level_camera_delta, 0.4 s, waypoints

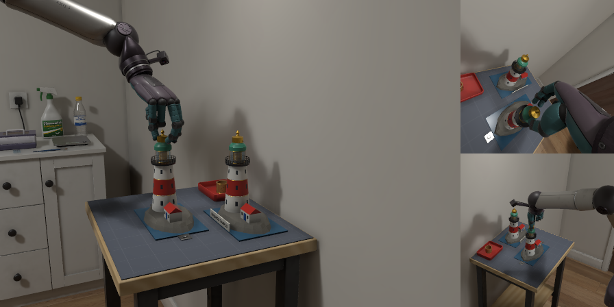R -146 158 891, -1 100 0, 80 1 -60, 31, tips 14 24 124, 24 70 126, 6 70 125, -10 40 63, -21 39 58. Base. Camera 346, 0 22 98, 100 -1 0

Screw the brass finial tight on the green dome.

R499500502500403499499t500500500i500500500m500501500r500500503l500500501 B500500500
